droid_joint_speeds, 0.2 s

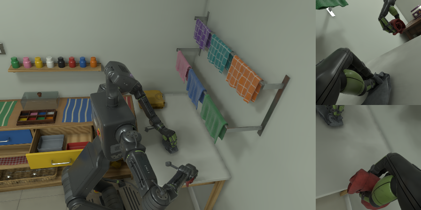R joints 84 96 -111 127 71 -26 2, 355 -325 246, 8 4 -100, 84 54 9, 14, tips 14 26 125, 22 54 126, 4 56 126, -13 49 122, -28 50 109. L joints 69 34 -117 96 67 25 -2, 419 -49 202, 19 -66 -73, -21 70 -68, 0, tips 14 -39 124, 17 -53 126, 3 -50 126, -13 -47 122, -27 -49 110. Torso joints 426. Base. Camera -252 -944 1383, 40 69 -60, 90 -43 10

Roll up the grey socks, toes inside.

[0.00, 0.00, 0.00, 0.00, 0.00, 0.00, 0.00, 1.00, 0.000, 0.000, 0.000, 0.000, 0.000, 0.000, 0.000, 0.000, 0.000, 0.000, 0.000, 0.000, 0.000, 0.000, 0.000, 0.01, 0.06, -0.05, 0.02, -0.06, 0.05, 0.04, 1.00, 0.000, 0.000, 0.000, 0.000, 0.000, 0.000, 0.000, 0.000, 0.000, 0.000, 0.000, 0.000, 0.000, 0.000, 0.000, 0.000, 0.000, 0.000, 0.00]
